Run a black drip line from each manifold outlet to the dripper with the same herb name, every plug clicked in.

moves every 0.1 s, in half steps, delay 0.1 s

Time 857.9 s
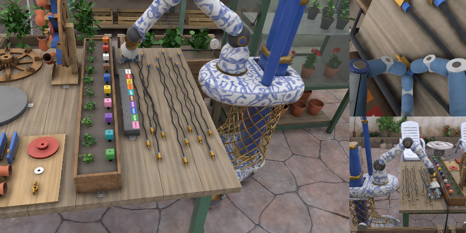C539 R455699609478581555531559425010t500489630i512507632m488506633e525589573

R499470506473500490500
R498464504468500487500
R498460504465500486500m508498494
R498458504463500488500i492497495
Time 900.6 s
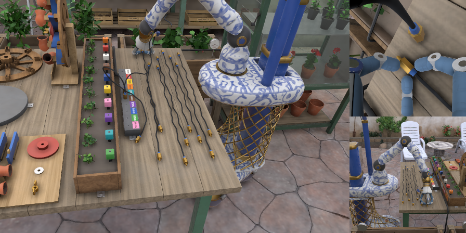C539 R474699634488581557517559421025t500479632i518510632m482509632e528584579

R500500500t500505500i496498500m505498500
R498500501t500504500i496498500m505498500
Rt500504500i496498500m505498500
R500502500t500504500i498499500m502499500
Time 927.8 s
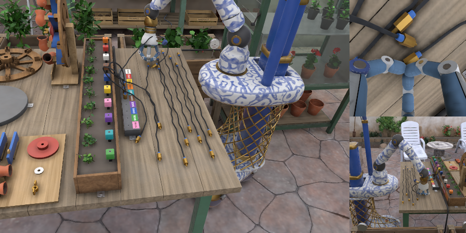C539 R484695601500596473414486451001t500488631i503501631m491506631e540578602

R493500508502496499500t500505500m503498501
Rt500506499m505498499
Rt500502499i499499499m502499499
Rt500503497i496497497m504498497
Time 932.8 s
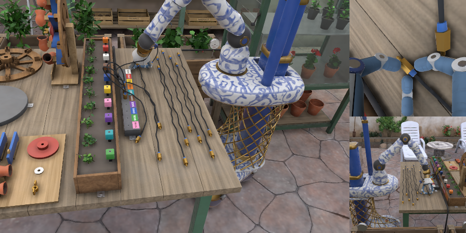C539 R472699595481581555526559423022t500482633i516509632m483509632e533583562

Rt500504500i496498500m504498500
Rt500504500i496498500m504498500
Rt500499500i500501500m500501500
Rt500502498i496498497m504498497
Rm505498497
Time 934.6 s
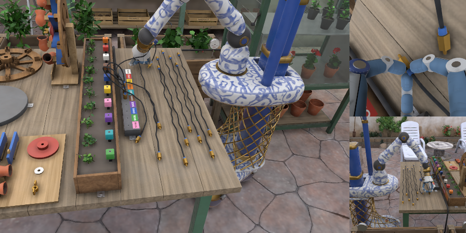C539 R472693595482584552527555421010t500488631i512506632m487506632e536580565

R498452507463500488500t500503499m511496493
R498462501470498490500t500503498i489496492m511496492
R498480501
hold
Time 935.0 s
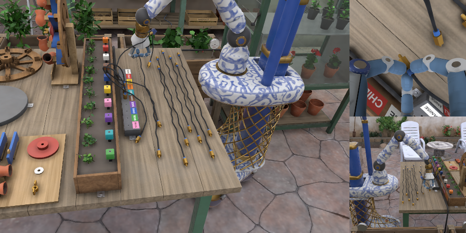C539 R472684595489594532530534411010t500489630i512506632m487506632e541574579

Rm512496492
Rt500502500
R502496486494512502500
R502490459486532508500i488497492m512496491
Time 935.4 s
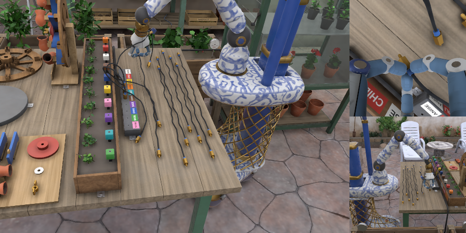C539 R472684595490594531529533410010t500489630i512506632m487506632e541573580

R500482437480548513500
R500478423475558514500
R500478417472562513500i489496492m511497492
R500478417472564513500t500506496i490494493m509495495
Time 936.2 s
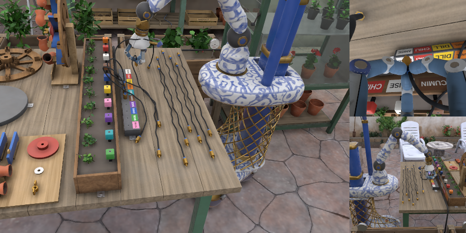C539 R473675561486599505445497417007t500489631i510505632m490505631e548570574

R477500432473560510500
R461516444474554509500
R453528460479546506500
R455532476482534503500
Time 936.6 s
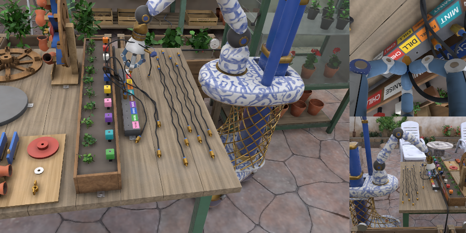C539 R467677547479598494416479451006t500489631i510505632m490505631e547571569

R469524488488520501500
R485510496
hold
hold
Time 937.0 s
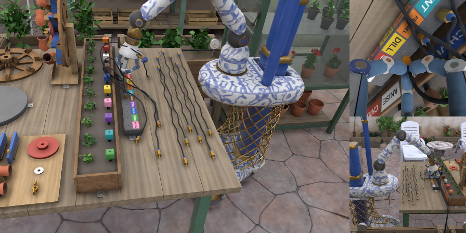C539 R461681544478597491410476464006t500489631i510505632m490505631e540575567

hold
hold
R500502500500504500500
R499504498500512500500
R499506498500514500500
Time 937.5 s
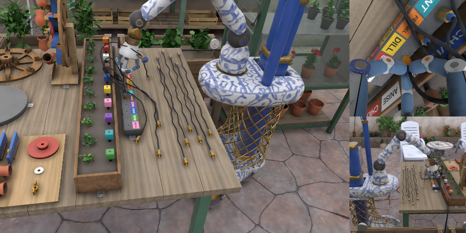C539 R461681544477597491410475465006t500489631i510505632m490505631e541575567

R497508500500514500500
R497508500500512500500
R499508498501508502500
R500508500501506502500
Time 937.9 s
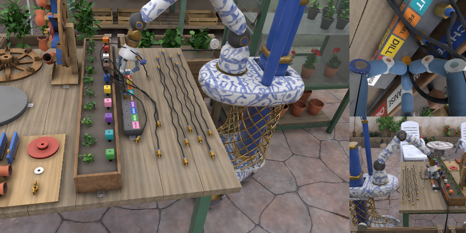C539 R461683544477597493407476474006t500489631i510505632m490505631e540576565

R500506500
R500506500
R500506500
R500506500
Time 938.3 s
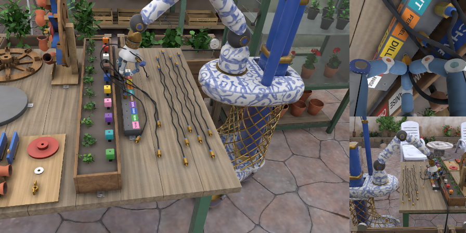C539 R461684544476597494406475477006t500489631i510505632m490505631e540576564

R500506500
R500508500
R500500500
hold
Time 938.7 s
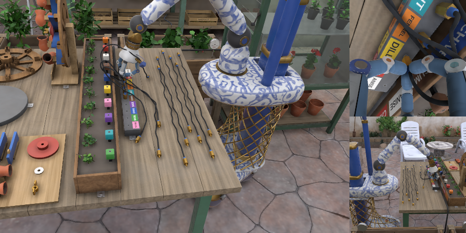C539 R461685544475597494406475476006t500490631i510505632m490505631e540577564

Rt500505497i489495493m510496493
hold
hold
hold
R500506500
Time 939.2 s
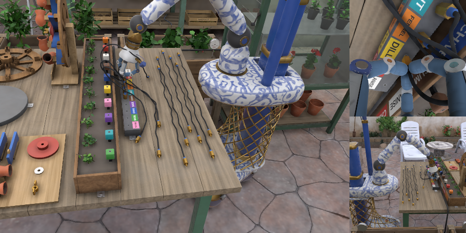C539 R461685544476597494406475476005t500491630i510505632m490504631e540577564

R500514500t500511493i482491485m518491486
R500518500t500518485i474486472m526487473
R500522500t500520482i471484467m528485468
R501524502t500520482
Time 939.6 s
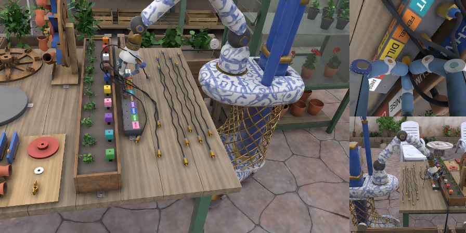C539 R461686544475597494406474476005t500492630i510506632m490505631e539577564

R501528502m529484468
R501528502t500520483
hold
hold
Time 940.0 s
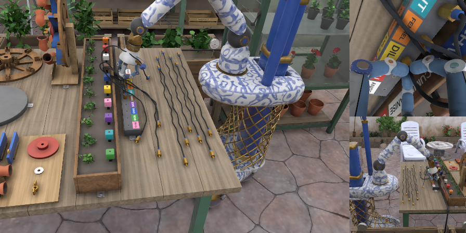C539 R461687543475596493406474476005t500493630i510506632m490506632e539578564

R501520502
R501514502t500517485i473484471m527485471
R500504500t500506494i484491486m515491486
R500498500t500491502i501500498m499501498
R500492500t500486504i508504501m492505501
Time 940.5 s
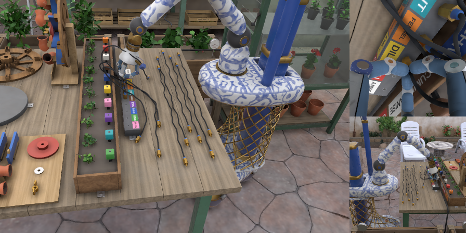C539 R460687543475597493406475476005t500492630i510506632m490505632e539578564

R503488500t500486503i509506501m491507501
R506486501t500493501i510507502m492505502
R514482502m497502501
R522476503i506505501
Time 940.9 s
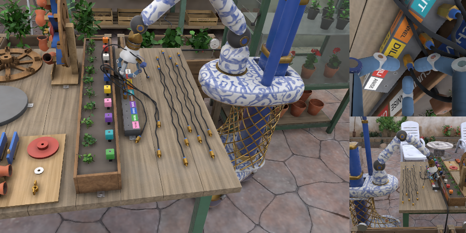C539 R462685544476597494406475476027t500478633i518510632m481511632e540577564

R530470507t500501500
R534462509i502502501
R545456514506492498500i500500501
R559452518516478495500i497498500
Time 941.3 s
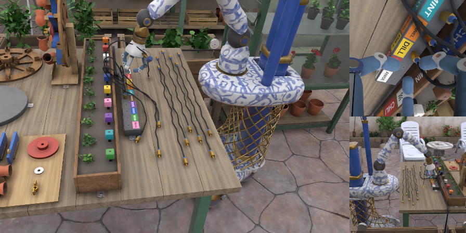C539 R469677546475597494406475475030t500479632i522514633m481511633e547571566

R562464533526462491500i496497499
R558488551534448485500
R550510563539440478500
R545522566540438477500
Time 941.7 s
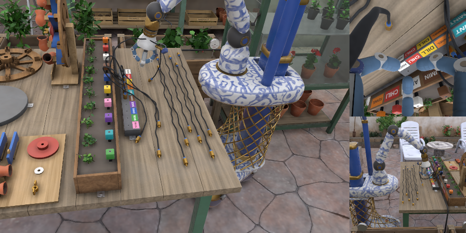C539 R482672555482598507418489443027t500479632i519511633m481511633e557565569

R543528570540438477500
R543528570540440477500
R543528570540440477500
R544530569542438476500
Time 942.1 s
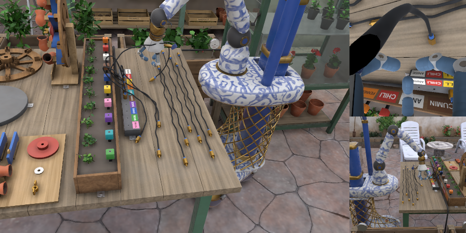C539 R491678571489595530453522414027t500479632i518511633m481511633e557565569

R540536567541438474500
R535546564540440473500
R527556552535448474500
R514560535528460477500
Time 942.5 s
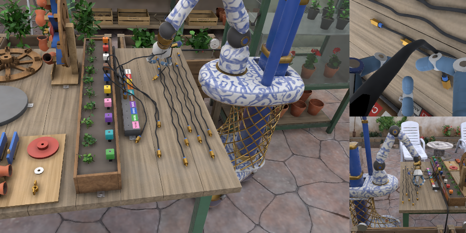C539 R499686586487585551500552414027t500479633i518511633m481511633e555567566

R503548518518474484500
R500522507
hold
hold
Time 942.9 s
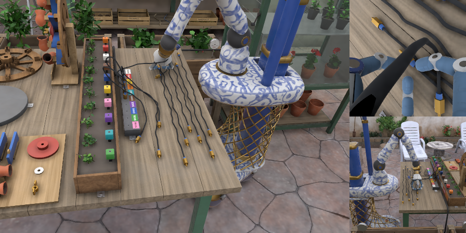C539 R499694589486580558518560422027t500479632i518511632m481511633e547572561

hold
R500498500493516510500
R500496497481536522500i500499500
R501496494474550529500
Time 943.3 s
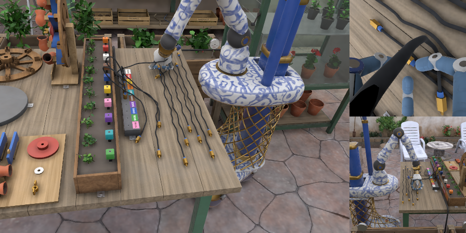C539 R500694589486582556508557418027t500479632i518511632m481511633e547572561

R500496493471556534500
R501496492469560536500
R501494494471562534500i500501500
R501496494470562533500
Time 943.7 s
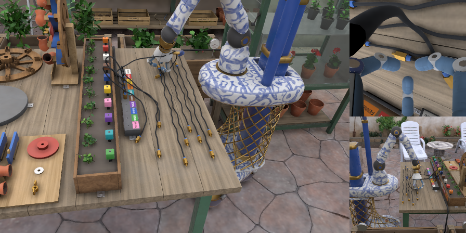C539 R500693587486590542459534415026t500479632i518510632m481511633e552569565

R502496493468562531500
R502494493467562530500
R501496494468564527500
R500496493467564522500
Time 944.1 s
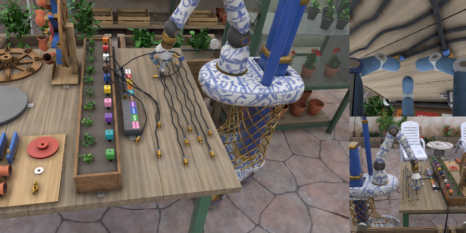C539 R500692585481594528419501442027t500479632i518511632m481511633e556566569

R501496494466564521500
R501496494463566518500
R502498493464566515500
R502498493464566512500
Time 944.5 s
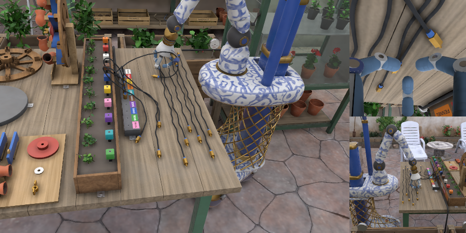C539 R500692583478597512403479491027t500479632i518511632m481511633e559564574

R502498493462566509500
R501500494462566506500
R501500494462566503500
R502502493460564500500
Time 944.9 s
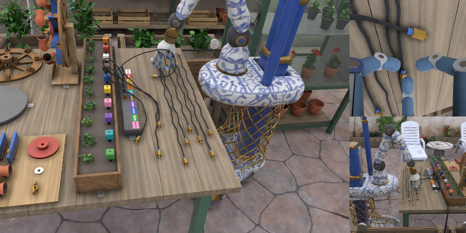C539 R500692581474597497414479546027t500479632i518511632m481511633e561563581

R502502493459564498500
R501502492459564496500
R501504492460564493500
R501504492457564490500
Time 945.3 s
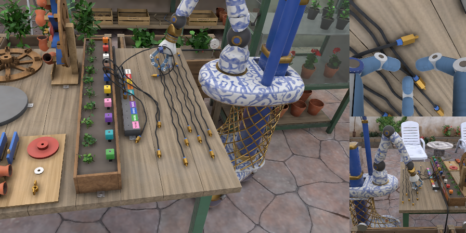C539 R501692579472594482447501585027t500479632i518511632m481511633e561563590

R501504492458564487500
R501504492458562481500
R502504493457560480500
R501504494456560478500
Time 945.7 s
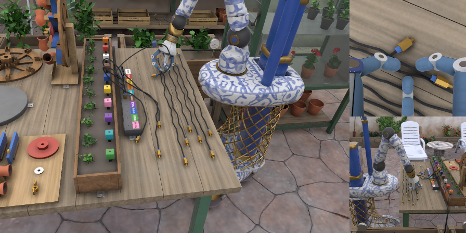C539 R501693577471589466495534594027t500479632i518511632m481511633e559565597

R502504493458558477500
R501504492463552480500
R501502494470542483500
R502502499482524489500
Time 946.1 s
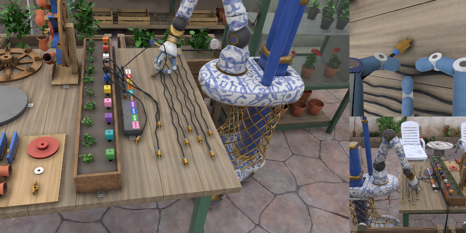C539 R501693575468582453538556573027t500479632i518511632m481511633e556568603

R502500499493508498500
hold
hold
R501496502501494492500
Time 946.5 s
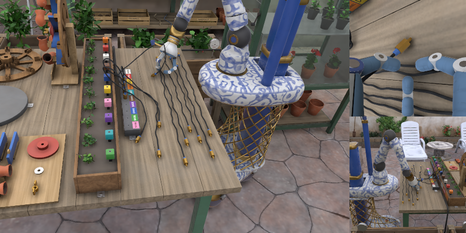C539 R501693574467581451545559567027t500479632i518511632m481511633e555569604

R505490504501488482500
R508486501502486476500
R510486503502484473500
R511486504501482472500
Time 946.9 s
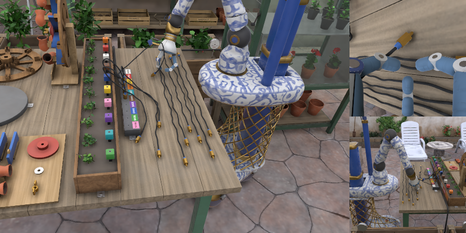C539 R503691575483585450547552572027t500479632i518511632m481511633e554568601

R512488506502484469500
R512490503502484469500
R511492502502482469500
R511496504502482469500
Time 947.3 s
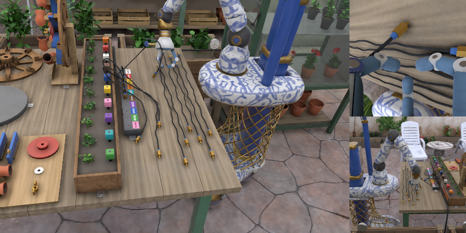C539 R507689576509586451548540578027t500479632i518511632m481511633e550570597

R511498504503482470500
R512500503501482472500
R511502502501484472500
R512504503503484470500
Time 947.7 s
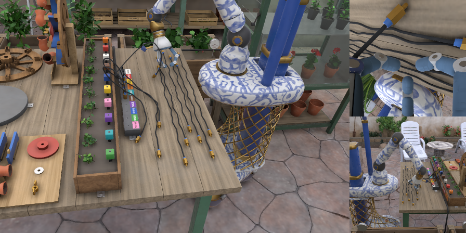C539 R510688577535582455544528585027t500479632i518511632m481511633e541575595

R512504503502482469500
R511502502502482469500
R511502502501482472500
R511504502501484474500
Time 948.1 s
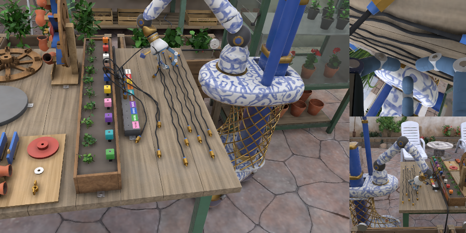C539 R513689578558572463538516591027t500479632i518511632m481511633e532582594

R510504503500488477500
R506502501502494486500
hold
hold
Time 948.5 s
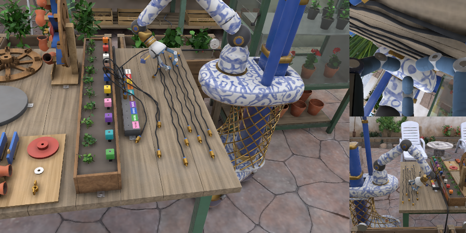C539 R515689579570564469533510594027t500479632i518511632m481511633e526589592

hold
R514496509506494495500
R527492520513488490500
R532492523516486488500
